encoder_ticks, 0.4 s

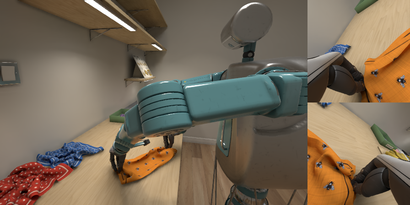R joints 88 15 -119 121 47 -105 155, 379 -107 795, 2 -1 -100, 76 -65 2, 0, tips 15 40 125, 22 51 126, 4 50 125. L joints 97 31 -122 88 57 -24 45, 571 114 796, 2 -1 -100, -79 62 -2, 0, tips 15 -39 125, 20 -51 126, 3 -50 125. Torso joints 269. Base. Camera 308 655 1220, 20 -96 -22, -98 -20 1
3048,2216,698,3423,2581,857,3816,0,15,40,125,22,51,126,4,50,125,3149,2399,662,3047,2702,1778,2560,0,15,-39,125,20,-51,126,3,-50,125,269,0,0,2048

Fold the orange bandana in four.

3053,2218,703,3430,2588,849,3815,0,16,56,120,20,40,122,4,46,123,3153,2403,663,3053,2705,1775,2559,0,17,-55,119,20,-40,122,4,-47,123,268,0,0,2048
